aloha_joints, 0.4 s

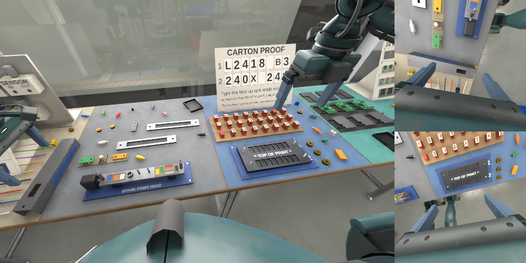R joints 109 67 -87 109 -76 107 -135, 399 -319 1074, 0 0 -100, 0 -100 0, 110. L joints 96 77 -92 108 92 -94 -61, 402 390 962, -1 0 -100, -100 3 1, 110. Torso joints 371. Base. Head -8 45. Camera 110 -12 1301, 70 -10 -71, -14 -99 0
[1.667, 1.352, -1.603, 1.892, 1.613, -1.632, -1.058, 1.00, 1.899, 1.167, -1.516, 1.908, -1.323, 1.861, -2.359, 1.00, 0.371, 0.000, 0.000, 0.000, -0.141, 0.785]

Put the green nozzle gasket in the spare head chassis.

[1.667, 1.355, -1.603, 1.894, 1.613, -1.632, -1.059, 1.00, 1.900, 1.168, -1.515, 1.911, -1.322, 1.861, -2.357, 1.00, 0.371, 0.036, -0.043, 0.024, -0.140, 0.785]
